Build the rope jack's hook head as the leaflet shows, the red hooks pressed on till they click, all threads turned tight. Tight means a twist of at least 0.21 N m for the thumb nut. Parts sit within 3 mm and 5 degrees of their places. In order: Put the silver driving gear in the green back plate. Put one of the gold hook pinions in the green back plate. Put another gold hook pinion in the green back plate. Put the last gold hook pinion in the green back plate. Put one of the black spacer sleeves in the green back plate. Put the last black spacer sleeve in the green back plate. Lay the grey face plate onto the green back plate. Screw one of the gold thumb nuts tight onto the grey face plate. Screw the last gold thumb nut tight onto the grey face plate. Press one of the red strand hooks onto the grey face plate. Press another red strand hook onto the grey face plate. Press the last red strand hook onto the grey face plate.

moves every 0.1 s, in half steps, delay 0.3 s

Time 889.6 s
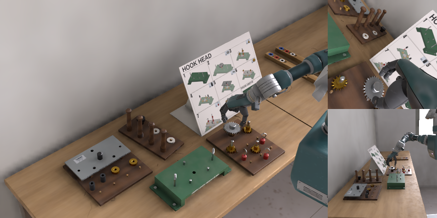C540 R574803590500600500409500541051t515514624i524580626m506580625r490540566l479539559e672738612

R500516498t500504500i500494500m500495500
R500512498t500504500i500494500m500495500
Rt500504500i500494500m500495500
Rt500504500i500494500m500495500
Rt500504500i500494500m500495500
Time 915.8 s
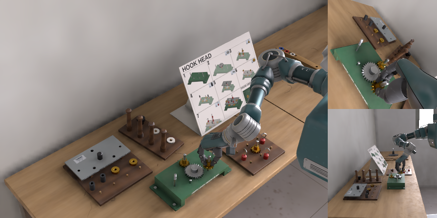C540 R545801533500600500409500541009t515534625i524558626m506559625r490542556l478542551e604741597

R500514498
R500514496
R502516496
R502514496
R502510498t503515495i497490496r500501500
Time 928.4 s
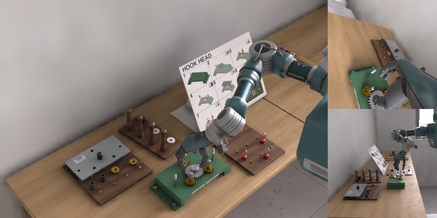C540 R528787519499600500401499514046t515516625i524577626m506578625r490540563l478540557e591727589

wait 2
B500502499
B500509498
B500519495
B501529492
B501538489
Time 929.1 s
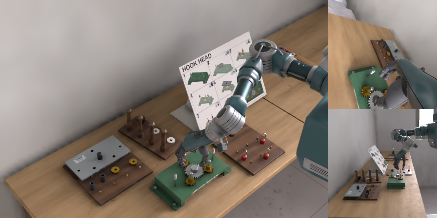C540 R528787519500600500401500514046t515516625i524577626m506578625r490540566l479539560e591727589

B501546487
B501553485
B502559483
B502563482
B502565481
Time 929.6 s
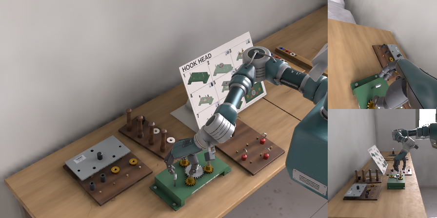C540 R517787509500600500402500517046t515516625i524577626m506578625r490540566l479539560e584727578

B502565481
B502565482
B502563483
B502559483
B502553484
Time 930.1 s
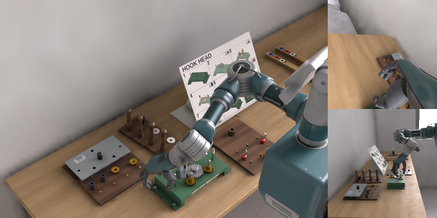C540 R497787492500600500403500524046t515516625i524577626m506578625r490540566l479539560e568727557

B501546487
R504498500 B501539489
B500530491
B500521494
R504500500500500500500 B500510497
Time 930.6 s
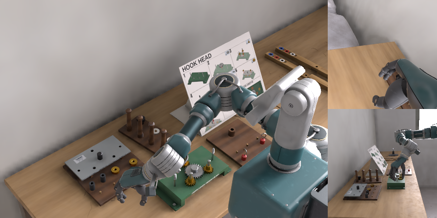C540 R479787479500600500404500529046t515516625i524577626m506578625r490540566l479539560e553727539

hold
hold
R502498502
hold
hold
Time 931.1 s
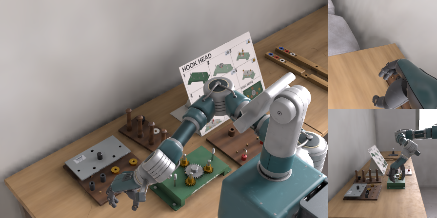C540 R473787475500600500405500531046t515516625i524577626m506578625r490540566l479539560e548727533

R500500496
hold
hold
R494488504
R487480515
R469488539
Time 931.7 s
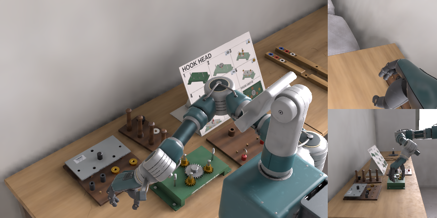C540 R473787475500600500405500531046t515516625i524577626m506578625r490540566l479539560e548727533

R455506560
R444524575500502500500
R442534577
R442540577
R444540575
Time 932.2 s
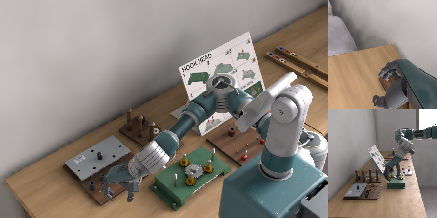C540 R468785483500600500405500531046t515516625i524577626m506578625r490540566l479539560e549725534

R444542575
R442542575502502502500
R447544568
R453542560
R467536541
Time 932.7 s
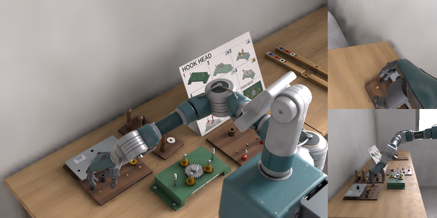C540 R452795504501600500405501532047t515516625i524577626m506578625r490540566l479539560e549730534

R482526522
R492514507
R498506502
hold
hold
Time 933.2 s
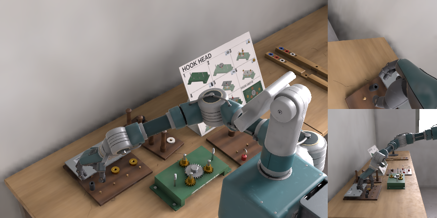C540 R442805518501600500405501532047t515516625i524577626m506578625r490540566l479539560e544735529

hold
R500512498t500506500i500494500m500495500
R498524500
R498532500i500494500m500495500
R498532498t500505500i500494500m500495500
R500528498t500505500i500494500m500495500
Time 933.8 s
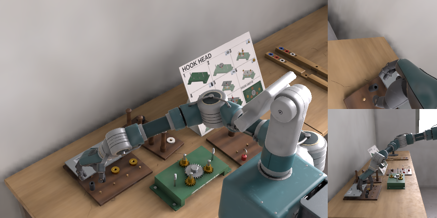C540 R442806519500600500405500533044t515517625i524576626m506576625r490540566l479539560e544736528

R502520498t500505500i500494500m500495500
R502512498t500505500i500493500m500495500
Rt500505500i500493500m500495500
Rt500505500i500493500m500495500
Rt500505500i500493500m500495500
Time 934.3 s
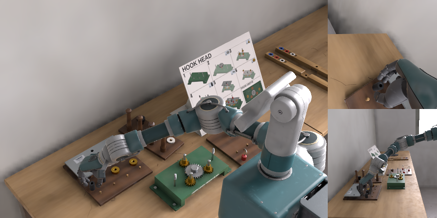C540 R441814519500600500405500533028t515525625i524567626m506569625r490540566l479539560e543741526

Rt500501500i500498500m500495500
Ri499499499m500495500
Rm500494500
Rt501508498i499494499m500499499
Rt501514496i499492498m500498498r500501498l500501498
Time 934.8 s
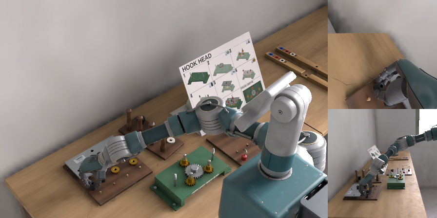C540 R441815519500600500405500533014t514530625i524558627m506560626r490540566l479539560e543741526

Rt501515496i499492498m500497497r500500497l501500497
R502496498r500500497l501500497
R502484498t502512497m500495498r500500497l501500497
R504468498r500500497
R520450502500502500500
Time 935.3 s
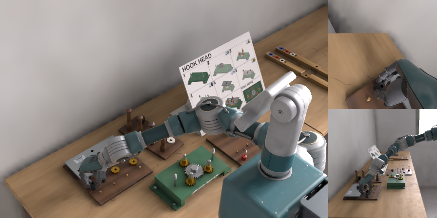C540 R441815519500600500405500533012t514531625i524557626m506559626r490540565l479539559e543741526

R541438509m499494497r500500497l500500498
R570440517500504500500
R592454523498504500500t503514496i498492497m499493497r500501497l500501498
R604468526498504500500t503516496i498491497m500493497l500501498
R608476526500506498500t503516495r500501498
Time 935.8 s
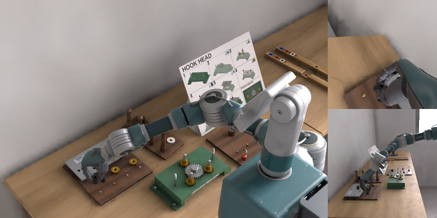C540 R444807519500600500406500533012t514531624i524557626m507560626r490540561l479539555e547735531

R608480526500506498500r500501498l500501499
R608482526500504498500l500501499
R608484526500504498500r500501499
R608484526500506498500
R608482528500506498500
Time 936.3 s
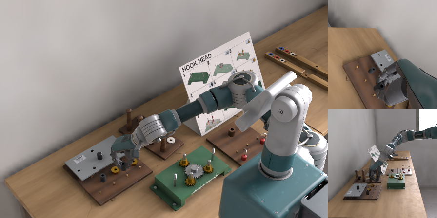C540 R469797526499600500407499537011t514532625i524556626m506559625r490541557l479541552e571729545

R608482528498506498500r499502499
R608484526
R608484526500504498500
R608482526500506498500
R608482526500506500500
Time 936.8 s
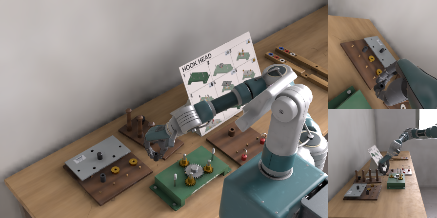C540 R500792534499600500409499542011t514532624i524556626m506559625r490542556l478541551e599725549

R606484526500504500500
R606486526500504498500t504516496
R602490526500504498500
R592498523500504500500
R563510515
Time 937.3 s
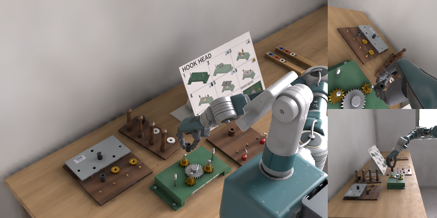C540 R526788541499600500411499546011t514532624i524556626m506559625r490543556l478542551e631722543

R535518505
R512514501
R506508500
hold
hold
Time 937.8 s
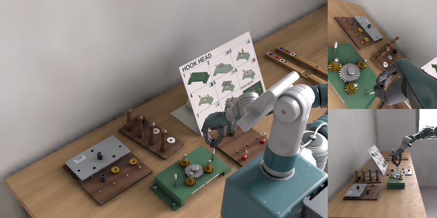C540 R548788547499600500412499548011t514532625i524556626m506559625r490543556l478542551e651722531

hold
hold
R502504496494500504500
R504510498491500509500
R504512498
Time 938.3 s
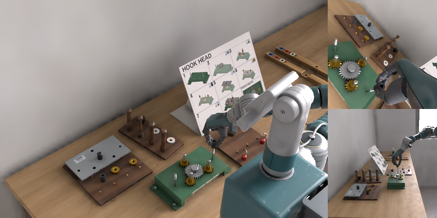C540 R549789547500600500412500548011t514532625i524556626m506559625r490543556l478542551e651722530

R502512498
R498518496
R500526496
R500532498
R500538498
